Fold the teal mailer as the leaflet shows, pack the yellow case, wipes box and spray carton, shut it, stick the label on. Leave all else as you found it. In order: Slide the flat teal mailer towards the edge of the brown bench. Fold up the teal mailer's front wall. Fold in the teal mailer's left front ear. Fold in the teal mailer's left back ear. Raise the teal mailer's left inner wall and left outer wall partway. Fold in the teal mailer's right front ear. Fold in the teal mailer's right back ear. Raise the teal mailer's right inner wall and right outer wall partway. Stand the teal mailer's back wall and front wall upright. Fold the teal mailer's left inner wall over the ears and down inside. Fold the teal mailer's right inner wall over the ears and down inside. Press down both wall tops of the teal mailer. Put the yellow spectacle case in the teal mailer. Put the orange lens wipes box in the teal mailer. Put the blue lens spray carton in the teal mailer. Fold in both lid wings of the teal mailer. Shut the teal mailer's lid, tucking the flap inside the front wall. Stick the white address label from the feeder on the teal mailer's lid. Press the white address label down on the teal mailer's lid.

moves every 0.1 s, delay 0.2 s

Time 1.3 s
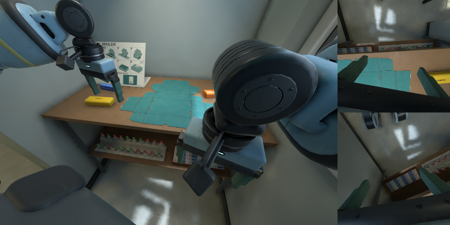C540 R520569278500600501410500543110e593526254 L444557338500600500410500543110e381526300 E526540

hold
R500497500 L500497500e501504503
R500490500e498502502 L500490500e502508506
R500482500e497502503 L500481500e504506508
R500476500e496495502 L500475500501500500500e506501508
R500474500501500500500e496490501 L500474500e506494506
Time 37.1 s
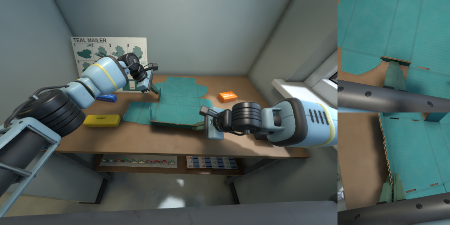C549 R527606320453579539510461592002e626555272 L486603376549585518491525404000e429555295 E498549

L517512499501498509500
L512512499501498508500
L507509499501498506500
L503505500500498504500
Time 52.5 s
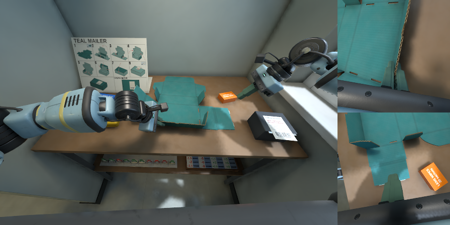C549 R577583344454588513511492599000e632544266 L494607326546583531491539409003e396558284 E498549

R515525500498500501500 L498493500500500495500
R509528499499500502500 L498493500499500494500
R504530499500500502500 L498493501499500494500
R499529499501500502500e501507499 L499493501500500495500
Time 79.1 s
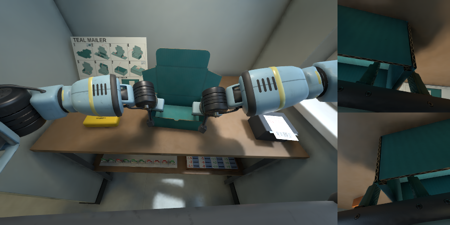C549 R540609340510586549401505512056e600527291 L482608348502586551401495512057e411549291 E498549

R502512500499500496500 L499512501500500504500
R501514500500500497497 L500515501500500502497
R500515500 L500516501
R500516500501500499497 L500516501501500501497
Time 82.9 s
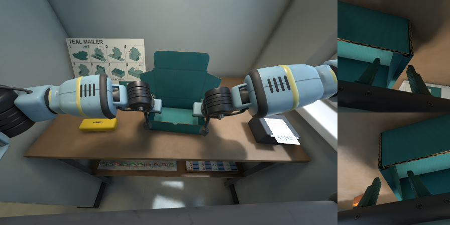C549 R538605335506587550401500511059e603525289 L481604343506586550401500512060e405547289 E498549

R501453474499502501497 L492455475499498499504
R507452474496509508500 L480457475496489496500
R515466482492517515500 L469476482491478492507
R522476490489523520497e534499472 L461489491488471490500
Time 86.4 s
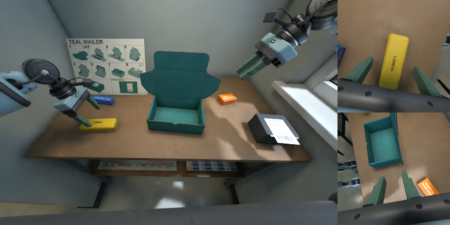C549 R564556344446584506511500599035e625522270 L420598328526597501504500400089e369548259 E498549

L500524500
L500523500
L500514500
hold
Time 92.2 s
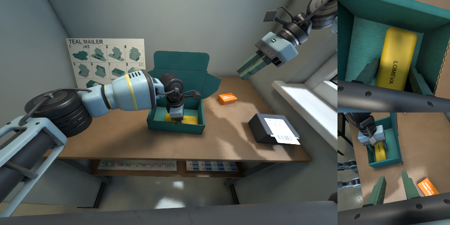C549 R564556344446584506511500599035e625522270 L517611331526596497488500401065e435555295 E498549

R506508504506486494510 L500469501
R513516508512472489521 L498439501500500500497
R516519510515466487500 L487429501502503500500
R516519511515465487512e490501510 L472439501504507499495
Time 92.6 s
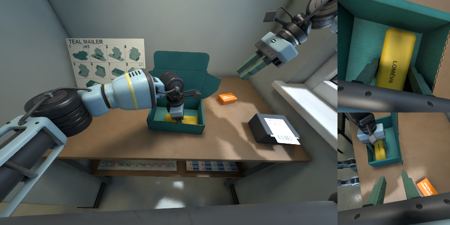C549 R565557344448585505504496600040e624522271 L517607331526597497488500401065e435552295 E498549

R515518511515465487500e491500509 L452456503508513498500
R515518511515466487511e494503507 L437475503511518498495
R516519512515466487500e496504505 L429485504513521498500
R516518513515465487510e497502503 L428487504513521498495
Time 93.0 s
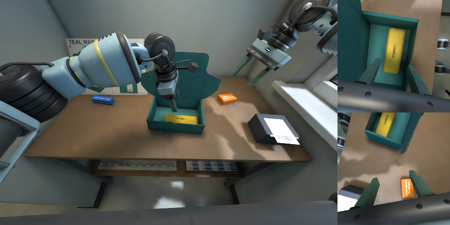C549 R572565349464593502452480586067e619523276 L505581332527596501478508403058e422540295 E498549

R516517513515465487500 L429487504512521498500
R515517513516465487511 L432486506510519497495
R515518513516466487500 L445486514503509494500
R516517514515466487510 L461484523494497492495
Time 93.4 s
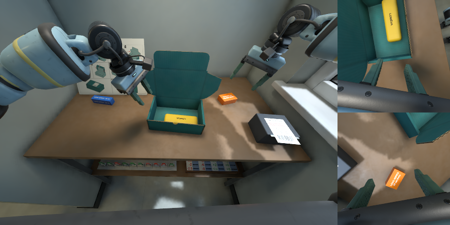C549 R578572354478597508417477551088e618525278 L478575333531594510454525415048e395540284 E498549

R516517514514466487500 L479484531484486490500
R514516513514468488500 L492484535478479488497
R508509508509479493500 L499486533478478489500
R503503503 L500486530480480491500
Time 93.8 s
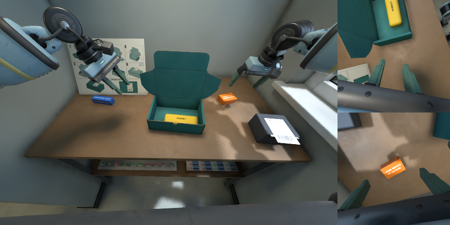C549 R585580360491597524401492493109e621529276 L456567343543590506455527415038e388540280 E498549

R500499501501499500500 L500487527483483491500
L500492518490489494500
L500498507496495498500
R499500499
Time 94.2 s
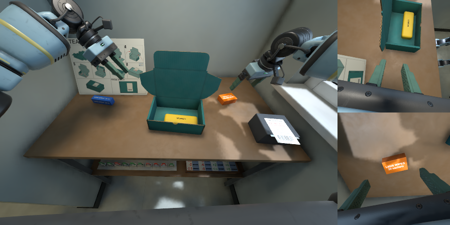C549 R587582363492595530403500474109e623530275 L456561356557582494484503401035e402538288 E498549

hold
R500502502
R496517515e488503513
R490535529
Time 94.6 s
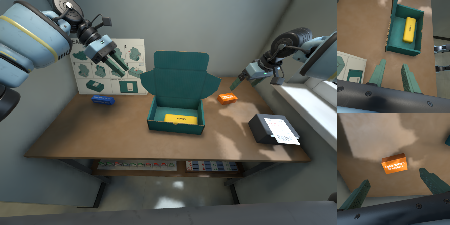C549 R587582362492595530403500474109e623530275 L456561357559580493489500401035e405537289 E498549

R489543531
R492541524500500499500
R496534513
R499529505
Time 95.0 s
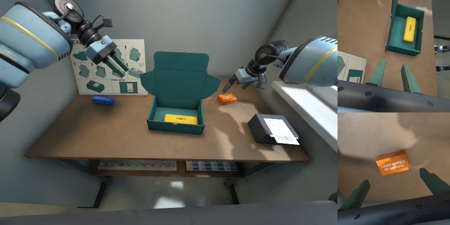C549 R584595372491595530403499474109e615536283 L456561357559581493489500401035e404537289 E498549

R500527501
R500526500500500500497
R500517500
R500506500500500500497
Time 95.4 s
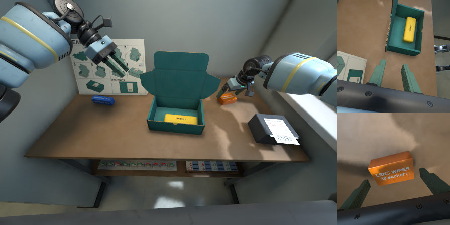C549 R583608376492595530403500474109e610542287 L456561357559581493489500401035e404537289 E498549

hold
R500499500500500500497
hold
R500500500500500500497
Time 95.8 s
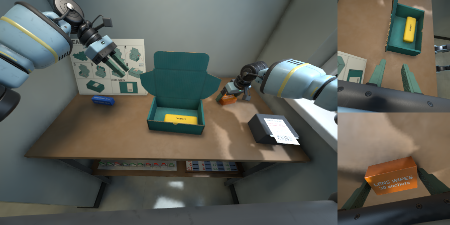C549 R583613376492595530403500474103e610544287 L456561357559581493489500401035e404537289 E498549

hold
R500500500500500500497
hold
R500500500500500500497
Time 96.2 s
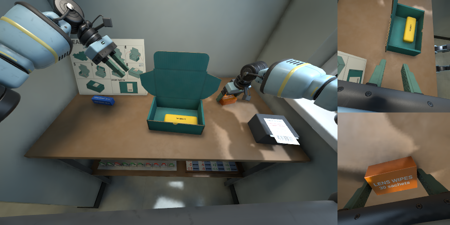C549 R583613376492595530403500474097e610544287 L456561357559581493489500401035e404537289 E498549

hold
R500500500500500500497
hold
R500500500500500500497
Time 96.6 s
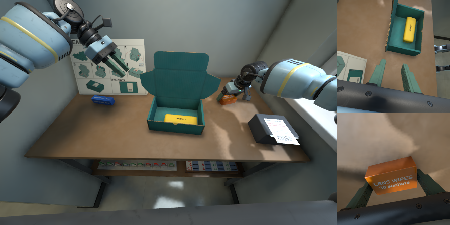C549 R583613376492595530403500474091e610544287 L456561357559581493489500401035e404537289 E498549

hold
R500500500500500500497
hold
hold
hold
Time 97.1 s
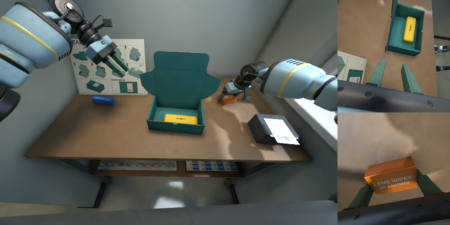C549 R583613376492595530403500474084e610544287 L456561357559581493489500401035e404537289 E498549

hold
hold
R500499500
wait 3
R500473501
R499447500e504473496
R497434497e505468494
R496440489e508471491 Le500501500
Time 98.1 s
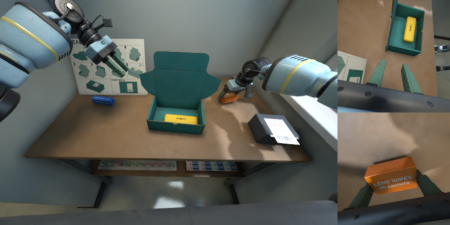C549 R583605376492595530403500474084e610543286 L456561357559581493489500401035e404537289 E498549

R490453474500501500500e517476483
R482469458500502500500e524480476
R478484447500503500500
R476493443500503500500
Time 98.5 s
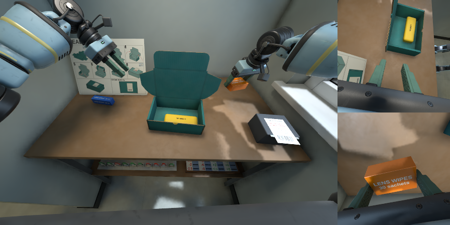C549 R580582367493595530403500475084e615530282 L456561357559581493489500401035e404537289 E498549

R472499443499503500500
R467500447499504501500
R457502461499506501500e493490504
R447505477499509500500
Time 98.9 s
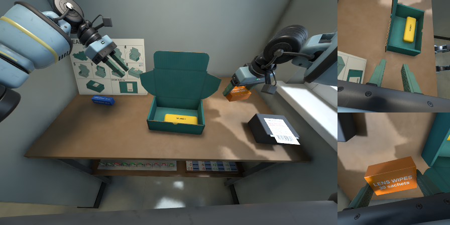C549 R568579344494595531402501479084e625526272 L456561357559581493489500401035e404538289 E498549

R440507497499510500500
R439508511500510500500
R440508517500511500500
R441507518500511500500e440495533
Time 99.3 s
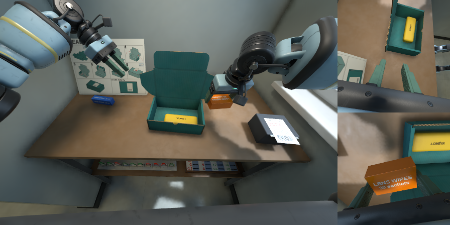C549 R546581337498595531400500493084e617522278 L456561357559581493489500401035e404537289 E498549

R440507518500510500500e438498528
R444506517500509500500e440501522
R465504511500506501500
R488502504
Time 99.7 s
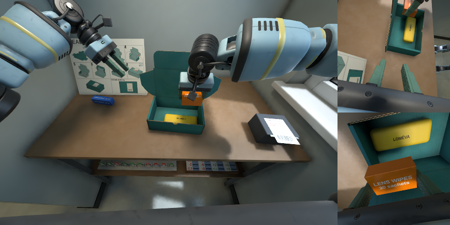C549 R520584344503595530400501508084e591520293 L456561357559581493489500401035e404537289 E498549

R501500501
hold
hold
hold
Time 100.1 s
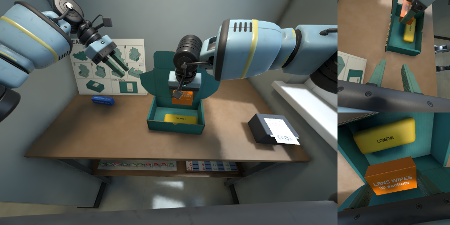C549 R514585346504595530401500512084e581521296 L456561357559581493489500401035e404538289 E498549

R501517505
R502533509
R502539509
R501534507501500500500
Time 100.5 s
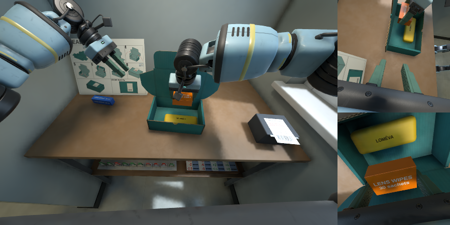C549 R515590348504595530401500512084e581523297 L456561357559581493489500401035e404538289 E498549

R501530503
R500526501
R500525500
R500524500500500500513
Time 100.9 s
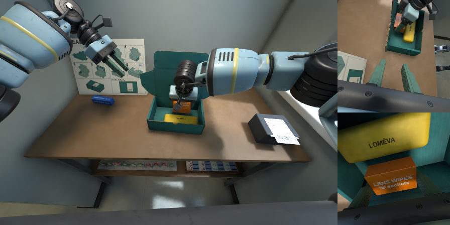C549 R515602350504595531401500512084e580531298 L456561357559581493489500401035e404538289 E498549

R500515499
hold
hold
hold
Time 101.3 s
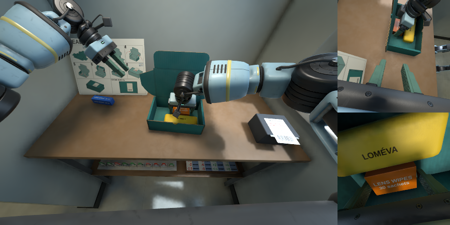C549 R515612350504595531401500512097e579536299 L456561357559581493489500401035e404538289 E498549

hold
R500470501 L483512504502501513507
R501441500500500500497 L466523509504502526514
R507430495499503502500e514462490 L459525511505503531500
R518440488498507505497e525468486 L458526511505503532507e510489501
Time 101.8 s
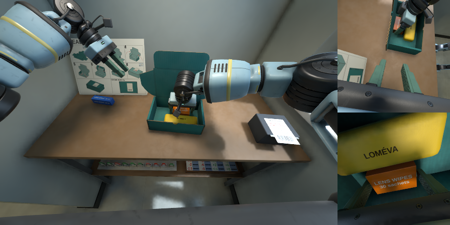C549 R515607350504595531401500512097e580534299 L453563358553585494488500401039e405537289 E498549

R533456480496517511500e545479480 L458525512505503532500
R546473472494526518497 L459523512505502532507
R554484466492531521500 L459524511505502532500
R557486465492532522497 L462520511505503530500
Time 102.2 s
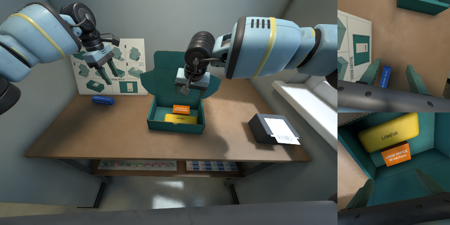C549 R523582345499596528403492524091e591521293 L435574363509600499484501401057e409532290 E498549

R556486466492532522500 L476512507503502519500
R553486471491532522497e558513444
R544483486488531520500 L499500500
R533480503485530519497
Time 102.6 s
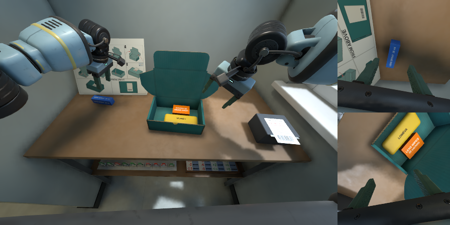C549 R546575331480595523431469565085e621525274 L420582367470595506480500402064e411533291 E498549

R521478521481528517500
R514476532478527517497
R509474538477527517500
R508475537479525515497
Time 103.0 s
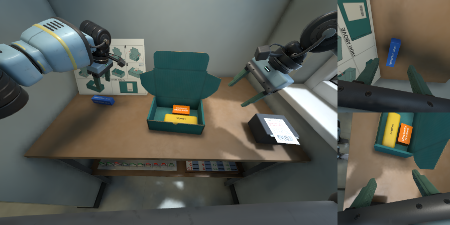C549 R561566331461591516476473593079e631527263 L420582367469595506481500402064e411533291 E498549

R505483524488515509500
R502494509496506503497
hold
R500501500501500500497
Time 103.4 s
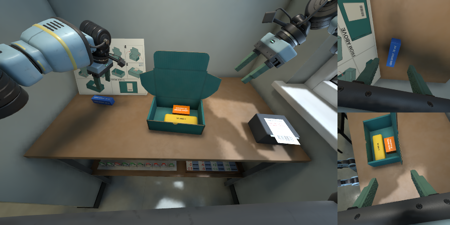C549 R564556344446584506511500599073e624526272 L420582367470595506481500402064e411533291 E498549

hold
R500501500500500500497
hold
R500500500500500500497
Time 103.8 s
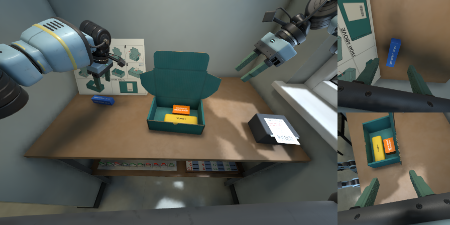C549 R564556345446584506512500599067e624526272 L420582367470595506481500402064e411533291 E498549

hold
R500500500500500500497
hold
R500500500500500500497 L488509502
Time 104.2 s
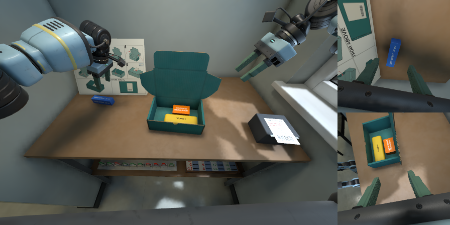C549 R564556345446584506512500599061e624526272 L420582367470595506481500402064e411533291 E498549

L468525506500499500500
R500500500500500500497 L455538508
L458541508
R500500500500500500497 L470537506
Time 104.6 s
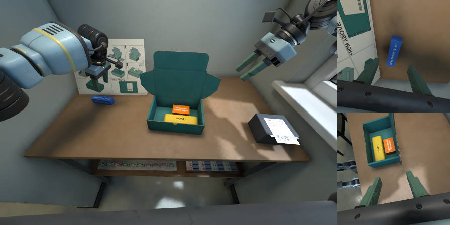C549 R564556345446584506512500599055e624526272 L416585368469595506481500402064e410536291 E498549

L485532503
R500500500500500500497 L496529501
R500500500 L499529501
R500500500500500500497 L500522500500500500497
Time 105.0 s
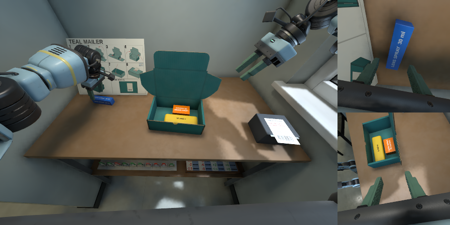C549 R564556345446584506512500599049e625526272 L401603371470595505482500402064e410545291 E498549

L501510500
R500500500500500500497 L500502500500500500497
L500500500
R500500500500500500497 L500500500500500500497
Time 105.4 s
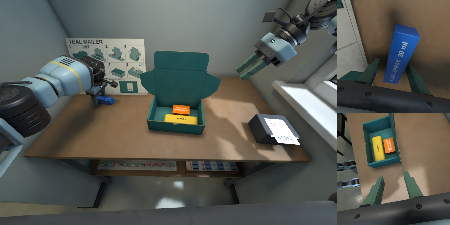C549 R564556345446584506512500599043e625526272 L401612371470595505482500402061e412550292 E498549

hold
L500499500500500500497
hold
L500500500500500500497
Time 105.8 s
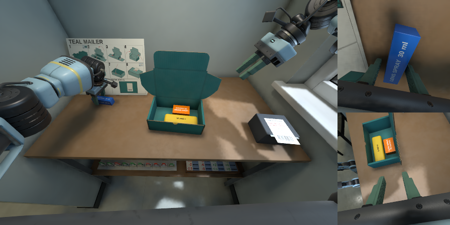C549 R564556345446584506512500599037e625526272 L401612371469595505482500402054e412550292 E498549

hold
R500500500500500500497 L500500500500499500497
hold
L501500500500500500497
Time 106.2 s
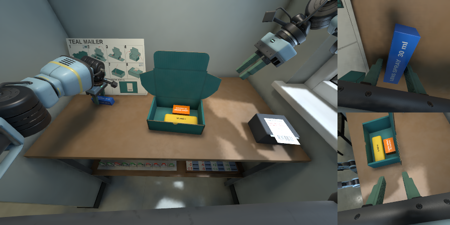C549 R564556345446584506512500599037e625526272 L401612371469595505481500402048e412550292 E498549

hold
L500500500500500500497
hold
L500500500500500500497
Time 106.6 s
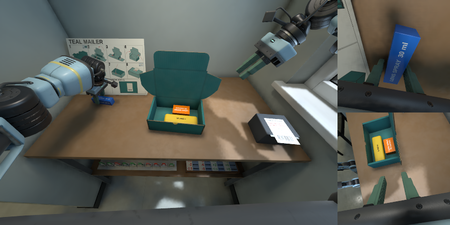C549 R564556345446584506512500599034e625526272 L401612371469595505482500402042e412550292 E498549

hold
L500500500500500500497
hold
L500500500500500500497
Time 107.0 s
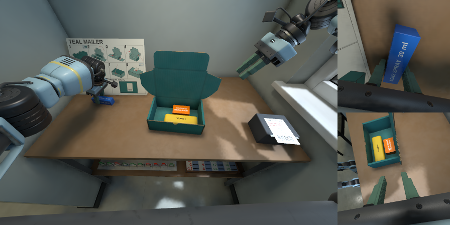C549 R564556345446584506512500599034e625526272 L401612371469595505482500402036e412550292 E498549

hold
hold
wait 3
L500474500
L500447500
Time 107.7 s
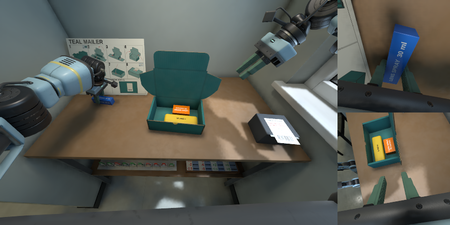C549 R564556345446584506512500599034e625526272 L401612371469595505482500402033e412550292 E498549

L504433498
L510440494500502500500
L519456490500509500500
L527475486500516500500
